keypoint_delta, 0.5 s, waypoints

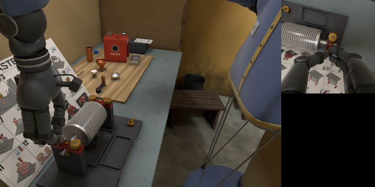R -199 344 345, 0 100 1, -12 1 -99, 0, tips 0 -10 173, 15 11 177, -15 13 177. Camera 1293, 1 55 84, 100 -3 0

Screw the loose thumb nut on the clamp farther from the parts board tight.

R499478499502499514499500487t500486502i500512501m500510500
